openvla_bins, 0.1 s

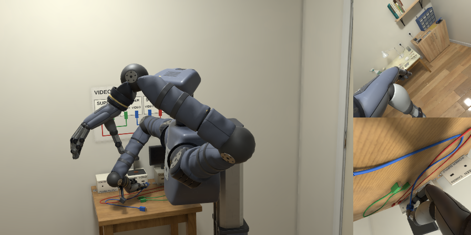R -163 350 2232, 87 -3 50, -42 49 76, 1, tips 15 36 124, 16 57 125, 6 45 63, -10 43 56, -22 42 51. L -207 91 1171, 3 98 21, 99 -6 11, 96, tips 15 12 123, 21 -106 124, 4 -106 125, -13 -107 122, -28 -104 102. Base. Camera 880, -3 -98 -21

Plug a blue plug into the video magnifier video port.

128 127 133 120 121 118 0 128 128 128 128 128 128 128 128 128 128 128 128 128 128 128 128 128 128 128 128 128 255 128 128 128 128 128 128 128 128 128 128 128 128 128 128 128 128 128 128
